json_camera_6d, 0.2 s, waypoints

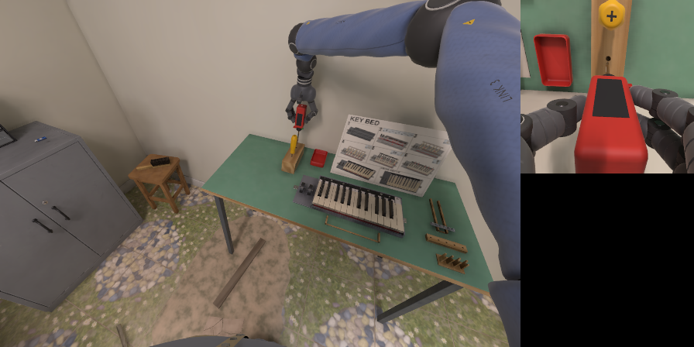R 199 -271 953, 8 60 79, -91 -28 31, 36, tips 0 -28 176, 15 30 178, -15 30 178. Base. Camera 704, -1 -73 -69
{"arm": {"position": [0.199, -0.271, 0.953], "rotation": [-0.407, 0.746, -0.527, -0.909, -0.278, 0.309], "gripper": 0.036, "thumb": [0.000, -0.028, 0.176], "index": [0.015, 0.030, 0.178], "middle": [-0.015, 0.030, 0.178]}, "base": [0.000, 0.000, 0.000]}

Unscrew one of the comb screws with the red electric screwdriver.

{"arm": {"position": [0.199, -0.272, 0.953], "rotation": [-0.407, 0.745, -0.528, -0.909, -0.278, 0.310], "gripper": 0.021, "thumb": [0.000, -0.001, 0.165], "index": [0.015, 0.007, 0.170], "middle": [-0.015, 0.008, 0.170]}, "base": [0.000, 0.000, 0.000]}
